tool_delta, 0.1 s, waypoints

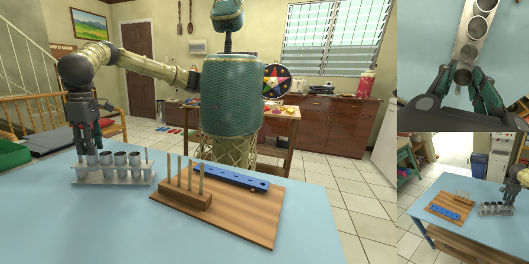R -340 244 558, 0 100 0, -1 0 -100, 35. Camera 363, 0 32 95, 100 -1 0

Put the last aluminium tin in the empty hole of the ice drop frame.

R500500518500501500495
